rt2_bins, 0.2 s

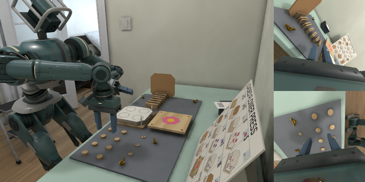R 562 -261 856, 0 0 -100, -100 0 0, 53. L 455 153 843, 97 8 -21, 21 -70 68, 19. Base. Camera 959 -818 1232, -41 85 -33, 91 42 -4

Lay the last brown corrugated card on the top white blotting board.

0 128 128 128 128 128 128 133 131 149 128 155 123 121 211 128 128 128
